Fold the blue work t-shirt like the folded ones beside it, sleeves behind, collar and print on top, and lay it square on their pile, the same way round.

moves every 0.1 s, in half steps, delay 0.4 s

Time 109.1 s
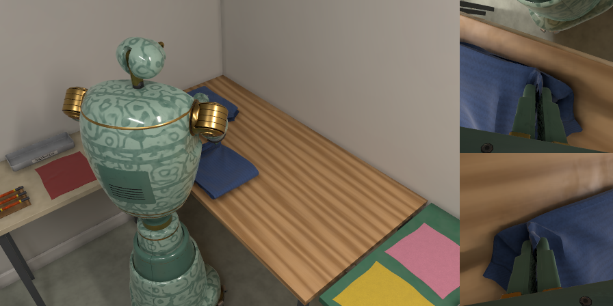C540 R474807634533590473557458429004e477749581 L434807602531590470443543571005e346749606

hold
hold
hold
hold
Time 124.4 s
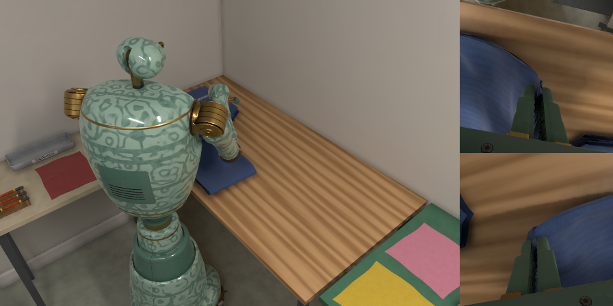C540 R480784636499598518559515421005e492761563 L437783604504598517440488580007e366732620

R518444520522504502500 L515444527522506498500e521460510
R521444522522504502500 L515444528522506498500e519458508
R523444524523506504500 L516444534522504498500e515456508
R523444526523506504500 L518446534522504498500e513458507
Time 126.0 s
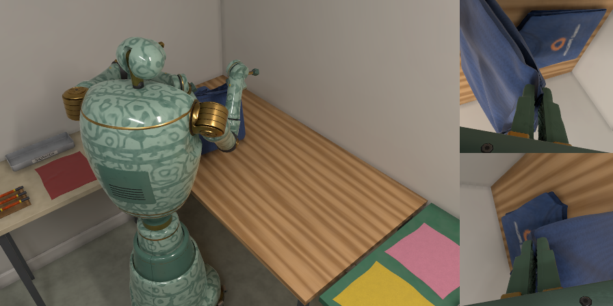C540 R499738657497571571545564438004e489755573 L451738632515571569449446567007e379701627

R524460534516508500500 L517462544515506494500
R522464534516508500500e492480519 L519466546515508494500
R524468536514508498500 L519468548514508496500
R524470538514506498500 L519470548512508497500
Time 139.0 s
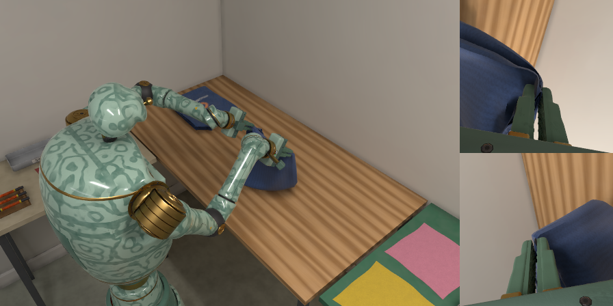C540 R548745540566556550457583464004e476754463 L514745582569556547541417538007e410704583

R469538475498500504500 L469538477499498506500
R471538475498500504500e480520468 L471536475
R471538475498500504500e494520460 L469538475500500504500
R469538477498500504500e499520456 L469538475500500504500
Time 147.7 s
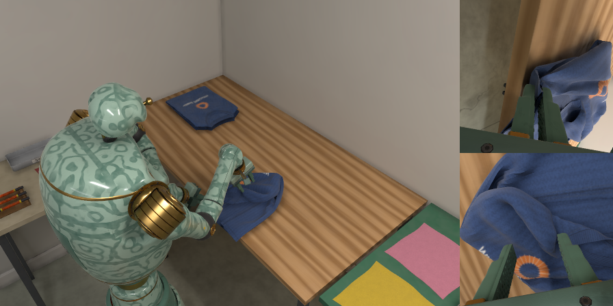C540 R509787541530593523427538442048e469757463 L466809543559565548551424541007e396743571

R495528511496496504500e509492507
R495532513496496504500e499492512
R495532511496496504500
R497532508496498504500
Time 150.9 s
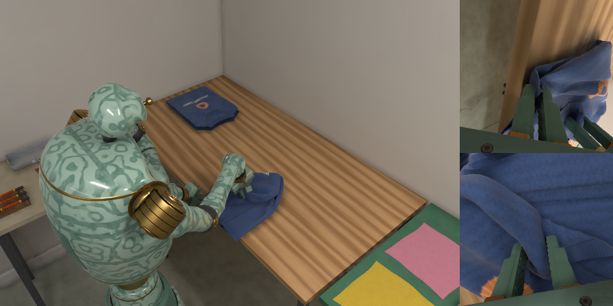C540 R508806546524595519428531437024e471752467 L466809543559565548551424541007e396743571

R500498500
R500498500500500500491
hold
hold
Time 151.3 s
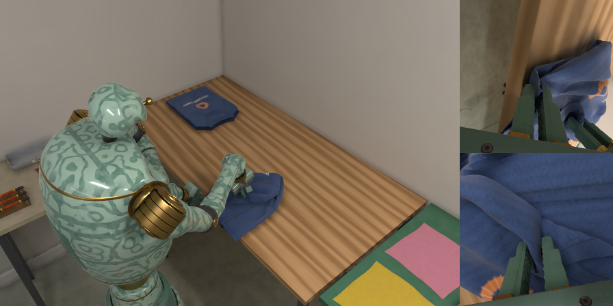C540 R508806546524595519428531437017e471753467 L466809543559565548551424541007e396743571

hold
R500500500500500500495
hold
hold
hold
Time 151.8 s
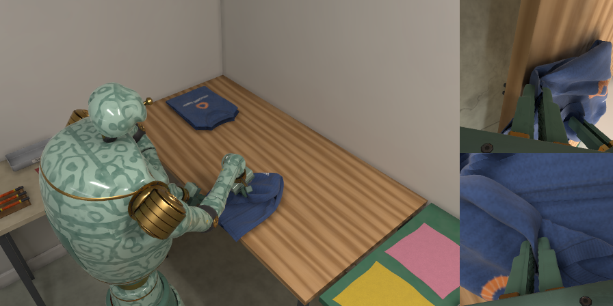C540 R508806546524595519428531437007e471753467 L466809543559565548551424541007e396743571

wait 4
R499490494500496498500
R500482486502492498500
R502476478502488498500
R503472473500482496500
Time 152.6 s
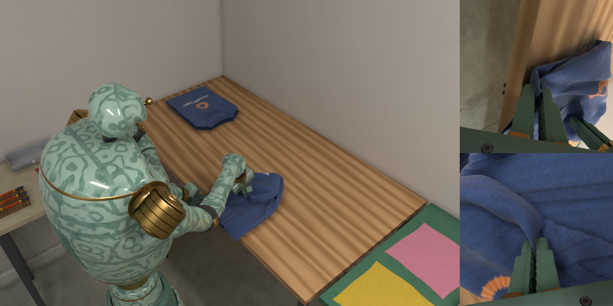C540 R508806546524595519428531437003e471752467 L466809543559565548551424541007e396743571

R501472472499480494500
R499476470500480496500
R498482466500478496500
R500486466502476496500e498522462
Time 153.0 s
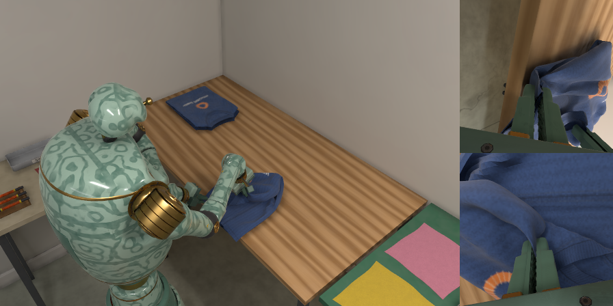C540 R508802543524595522434533433003e472755464 L466809543559565548551424541007e396743571

R498492466502474496500e486524463
R498492464502472498500e484522464
R498492462504470498500e484520462
R496494462504470496500e484518464
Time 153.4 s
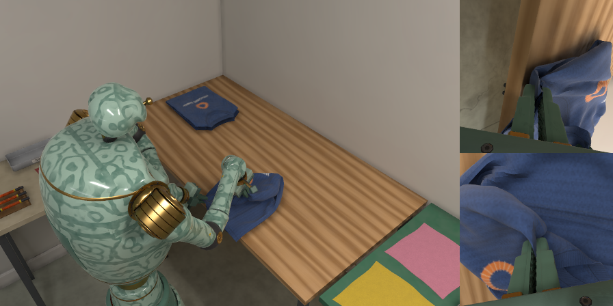C540 R508797536524594526446535423003e474759455 L466809543559565548551424541007e396743571

R496496460502470496500e482518464
R494496460502472496500e482516466
R492498463504472496500e480514468
R492500465504470496500e481512470
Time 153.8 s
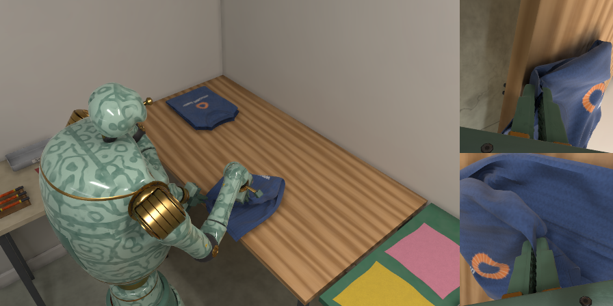C540 R508795529519592533465538415003e471764447 L466809543559565548551424541007e396743571

R492502465504470496500e479512472
R490502467506472495500e475512473
R488506467506472495500e473510473
R486508465506472495500e471508473
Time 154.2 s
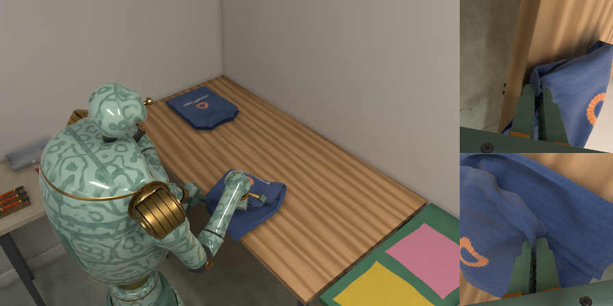C540 R506795520514591539485541410003e467768440 L466809543559565548551424541007e396743571

R484510466506472495500e471508475
R484512468506472495500e473506477
R487512475504478498500e482504480
R490508483502484498500e490502485
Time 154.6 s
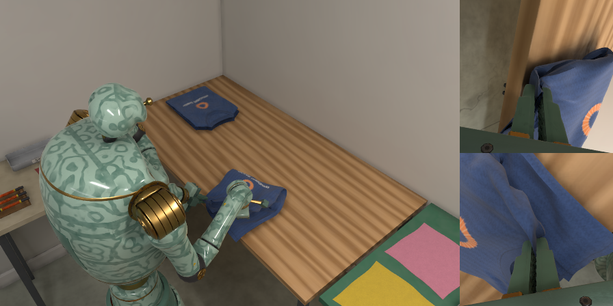C540 R504796513507589545506545411003e462770433 L466809543559565548551424541007e396743571

R495504491
hold
hold
hold
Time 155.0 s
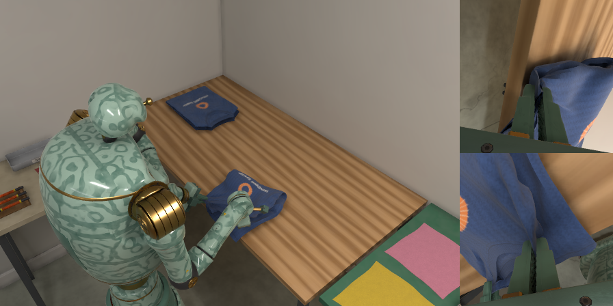C540 R501798507501587549523548415003e456772428 L466809543559565548551424541007e396743571

R497500494500494502500e496500502
R495504489500488504500e494500505
R490508483499482506500e495500507
R490510481497478506500e499500506
R488514481497476508500e505498508
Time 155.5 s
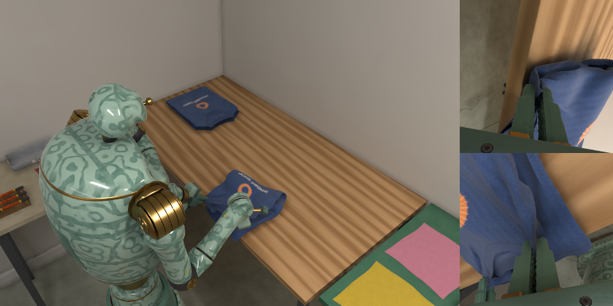C540 R501799506501587549525548416003e456772427 L466809543559565548551424541007e396743571

R488516481497476508500e507498505
R488516481497484506500e496500500
R488518483e484502498
R488522483
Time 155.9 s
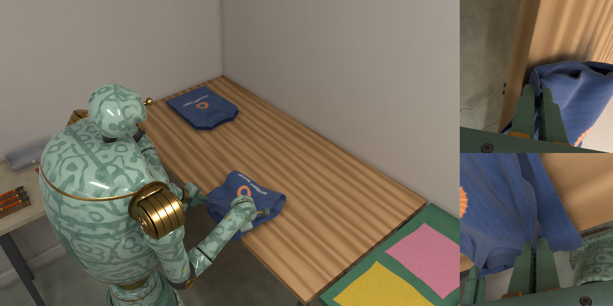C540 R499800503491587548533548419003e455772428 L466809543559565548551424541007e396743571

R490524485
R493518489
R493514493
R496508496
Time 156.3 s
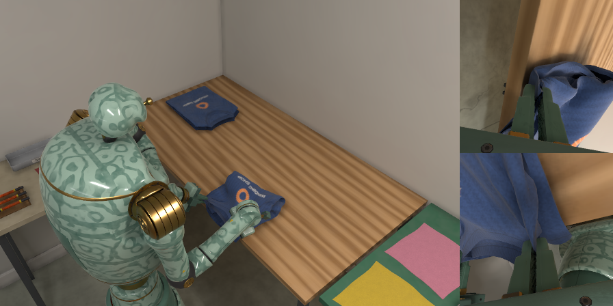C540 R497804500481587545540549423003e453772429 L466809543559565547551424541007e396743571

hold
hold
hold
hold
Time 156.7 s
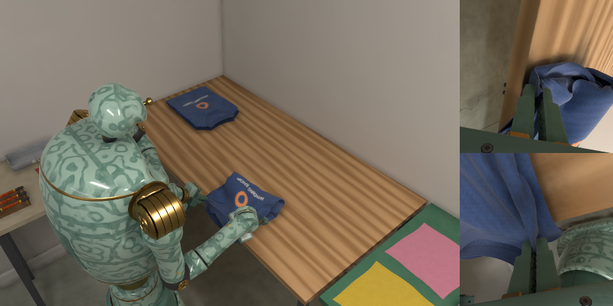C540 R495808497481587545540549422003e450772428 L466809543559565547551424541007e396743571

hold
R500498498500500500515
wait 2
R500500500
hold
R503494494498500498500
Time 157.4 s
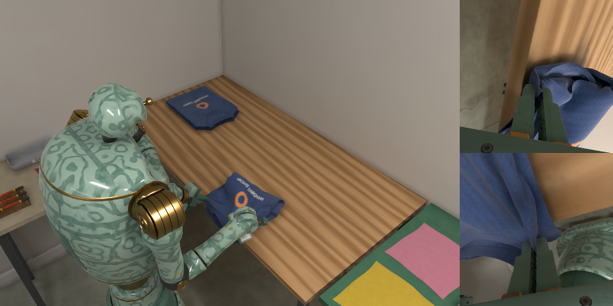C540 R495809497482587545540549422015e449772428 L466809543559565547551424541007e396743571

R507486487494502497503e500500500
R510480481489508495500e494500505
R511474477487514493500e496500498
R511470475485520492500
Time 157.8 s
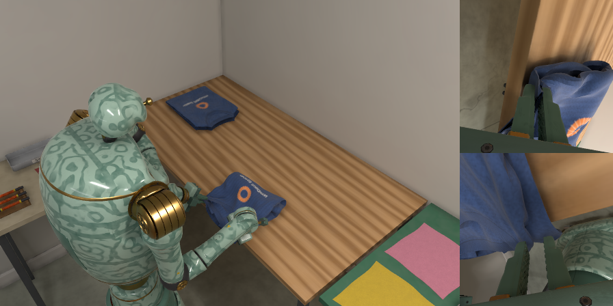C540 R495809497482587545540549422018e449772428 L466809543559565548551424541007e396743571

R509470475485524492505
R508474479485528492500
R504478483485528492500
R500484486489528491500e493500493
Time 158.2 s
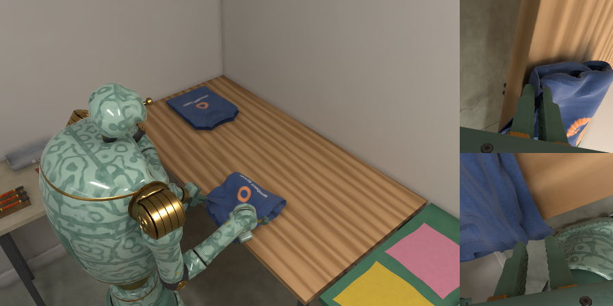C540 R497805493487591540537542417021e449772428 L466809543559565548551424541007e396743571

R497492488495528492500e488500485
R495496494497520494500e500502480
R498498498498508498503e519502476
R500500500500502500505e529500473
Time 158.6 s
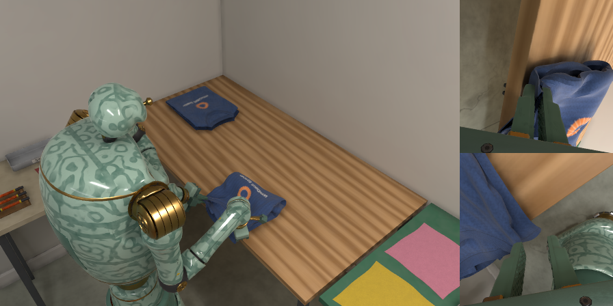C540 R499799489501595531522530407026e449772426 L466809543559565548551424541007e396743571

R498500498504508498500e492500487
R491500495508520495500
R491500495508518495500e456498499
R496500498504508498500e498500484
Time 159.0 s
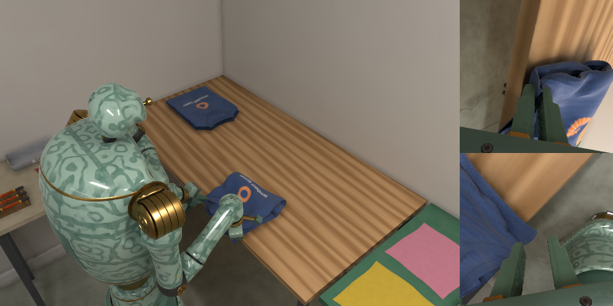C540 R498798487509596527509526404029e449772422 L466809543559565548551424541007e396743571

R500500500500502498503e525502475
R498500498502508498500e498500486
R491500495508520495500
R489500495508520495500e454496499
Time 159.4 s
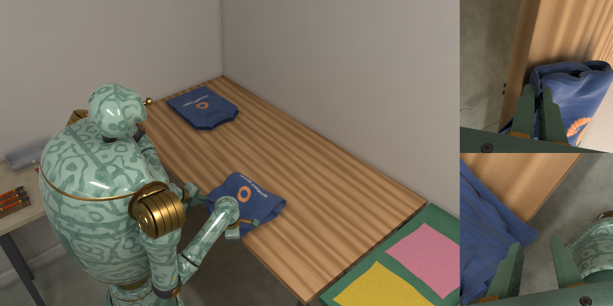C540 R497798486514594530500530405031e444772420 L465809543559565548551424541007e396743571

Re494500485
Re525502473
R500500498502506498503
R491500495506518495500
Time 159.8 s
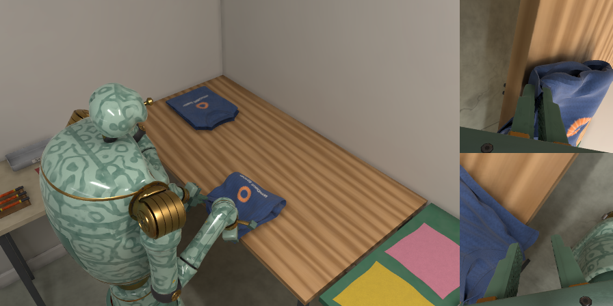C540 R496798486519593531494533406034e442772418 L466809543559565548551424541007e396743571

R487500493509526493500
R487500493509530491500e447490490
R489502495511530491505e463490478
R492502497513528491500e471490473
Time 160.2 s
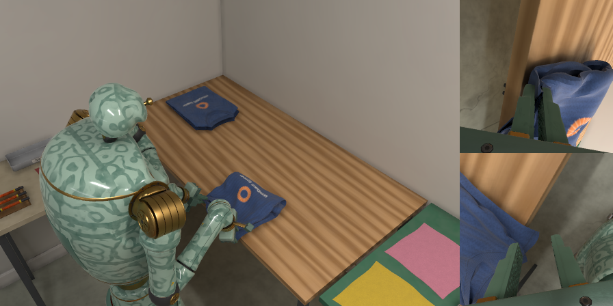C540 R496798485522592531488535407037e442772414 L466809543559565548551424541007e396743571

R492504497517524490500e467488473
R490506499521518490500e458484470
R490508501525514489505
R490510503527514489500
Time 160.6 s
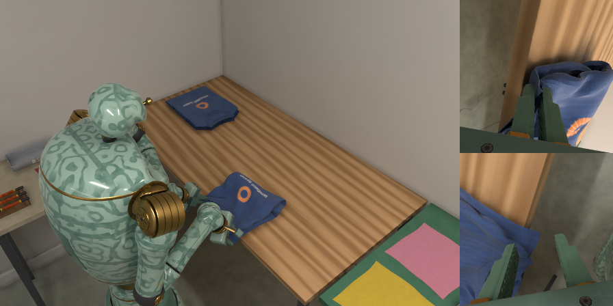C540 R493798484534588532472542414042e431770412 L466809543559565548551424541007e396743571

R488512503529514489500
R489516505529514489500e457474479
R491514505523512491500e481484476
R494506503511506495500e519500468
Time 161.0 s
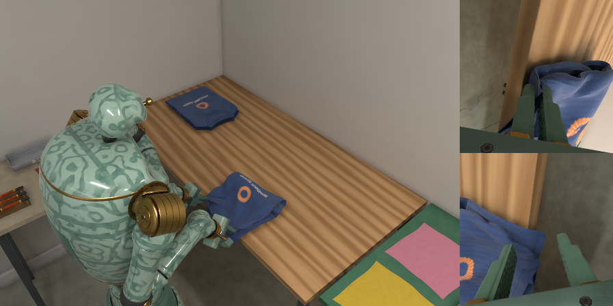C540 R492800484545580539463557426047e423766406 L466809543559565548551424541007e396743571

R498502500504500498503e544510463
Re556512464
R500504500504504498500e543506471
R494512505515510494500e504496485
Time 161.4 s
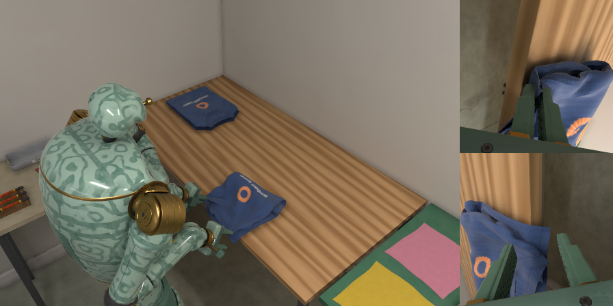C540 R489803485555568548461572443047e415762402 L466809543559565548551424541007e396743571

R491518509525512491504
R489522509527514489500
R489518507521510490500
R491510505511504495500e483494508
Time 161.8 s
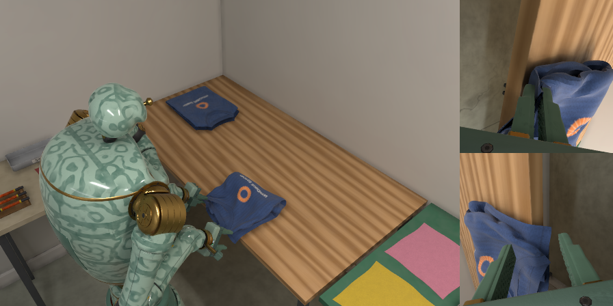C540 R489803485557566549461575446050e425763394 L466809543559565548551424541007e396743571

Re519504486
R502502500504504500500e511504495
R498508502510506497500e480494516
R494508505510504497500
